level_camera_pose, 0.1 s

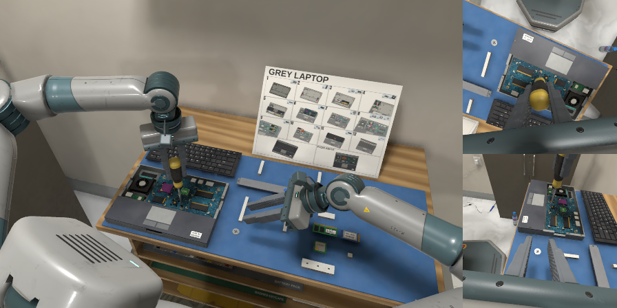R 47 756 522, -76 61 21, 27 1 96, 32. L -150 700 613, 0 100 0, -96 0 -27, 29. Base. Camera 1696, 0 72 70, 100 0 0
R512689380424561521527501596032 L463675403500600500404500473029 B500500500

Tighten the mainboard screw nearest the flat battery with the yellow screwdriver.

L463675403500600500407500536020
